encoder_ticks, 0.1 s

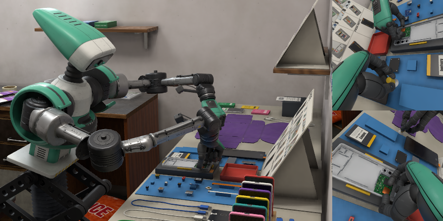R joints 91 24 -67 72 98 -83 -38, 577 -24 22, -17 -8 -98, 8 99 -10, 10, tips 18 29 106, 18 65 108, 6 43 68, -10 41 60, -22 40 54. L joints 95 60 -70 104 95 -65 -13, 562 163 73, 0 -1 -100, -57 82 0, 4, tips 15 -36 125, 25 -55 126, 6 -56 125, -10 -43 56, -22 -41 51. Torso joints 129. Base. Camera 907 -1483 614, -29 92 -25, 96 29 -2
3086,2320,1289,2868,3162,1108,1621,10,18,29,106,18,65,108,6,43,68,-10,41,60,-22,40,54,3133,2726,1249,3235,3131,1309,1903,4,15,-36,125,25,-55,126,6,-56,125,-10,-43,56,-22,-41,51,129,0,0,2048

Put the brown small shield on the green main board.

3088,2321,1291,2871,3163,1106,1625,10,18,29,107,18,66,108,6,43,68,-10,42,59,-22,40,54,3133,2726,1249,3235,3131,1309,1903,0,18,-48,121,22,-47,123,6,-51,122,-10,-43,56,-21,-41,52,129,0,0,2048
